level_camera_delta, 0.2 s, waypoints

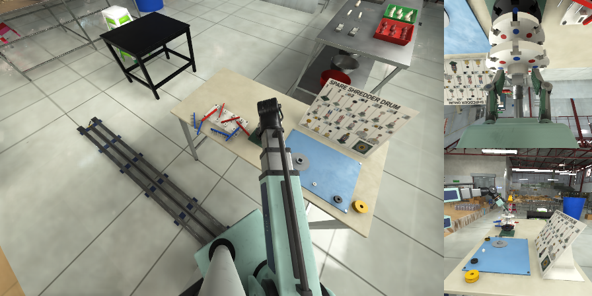R 259 592 511, 38 79 49, -79 0 61, 52. Base. Camera 783, 0 87 49, 100 0 0

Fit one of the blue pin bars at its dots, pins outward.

R498495497500500500500 B500500500
